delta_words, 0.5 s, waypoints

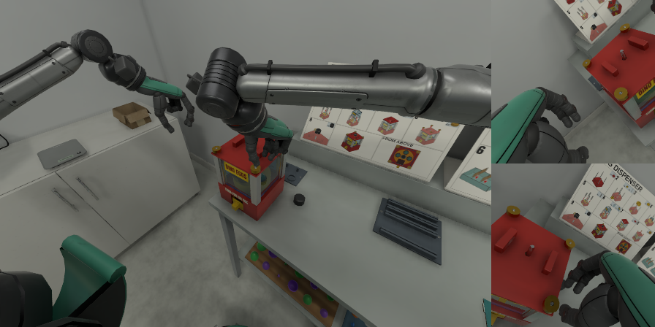R 27 260 321, -3 100 5, 72 -1 69, 23, tips 16 29 124, 25 67 125, 6 67 125, -10 42 59, -22 41 54. L -197 229 445, 1 100 0, -73 0 -68, 35, tips 15 -22 125, 24 -72 125, 6 -72 125, -10 -41 66, -22 -39 59. Base. Head 25 34. Camera 1310, -3 65 76, 100 5 0

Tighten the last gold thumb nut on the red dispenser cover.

R right 113 up 12 near 46 tipnear 1 ccw 8 open 4t499497500i499501500m501501500r500498506l500499504 L right 101 down 13 near 60 cw 25 open 1t500500500i500500500m500500500r500500500l501500500 B500500500 E499500
